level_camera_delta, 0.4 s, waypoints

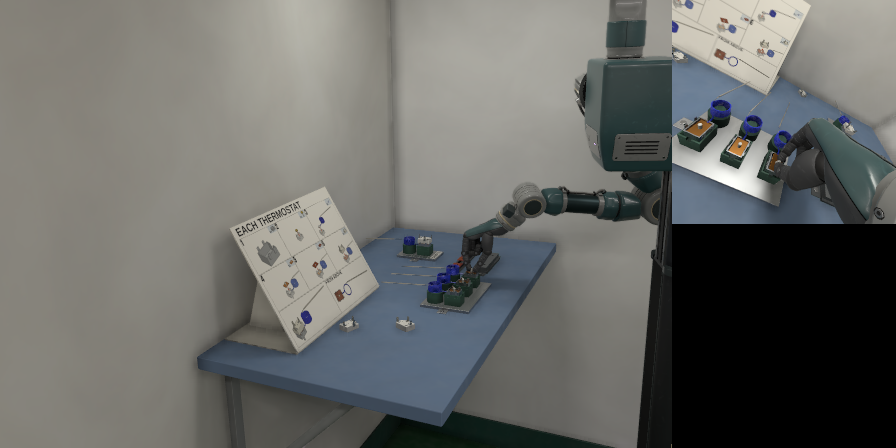R 328 585 1633, -19 97 -12, -85 -11 51, 0, tips 15 39 123, 16 56 125, 7 45 65, -10 42 58, -22 41 52. Base. Camera 642, -1 27 96, 100 5 0

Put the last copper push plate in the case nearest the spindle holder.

R496504500509500481500t500505499i501495498m500500500r500500500l500500500
